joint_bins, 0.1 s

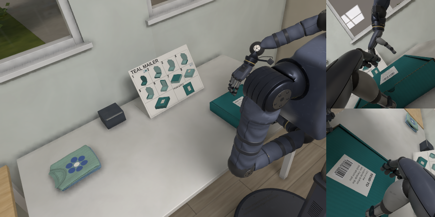R joints 82 33 -109 88 119 -41 -62, 492 -56 117, 1 1 -100, -14 99 1, 92, tips 15 -8 124, 21 100 125, 4 99 126, -12 97 123, -27 95 107. L joints 2 13 -91 104 -84 -87 89, 294 -64 95, 75 -6 -66, -66 4 -75, 96, tips 15 9 124, 21 -103 125, 4 -101 126, -12 -101 122, -28 -102 104. Torso joints 785. Base. Camera -322 664 902, 74 -24 -63, -41 -90 -14

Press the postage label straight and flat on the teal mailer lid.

131 138 131 134 130 125 128 255 128 128 128 128 128 128 128 128 128 128 129 128 128 128 128 128 134 129 139 128 128 123 255 128 128 128 128 128 128 128 128 128 128 128 128 128 128 128 128 128 128 128
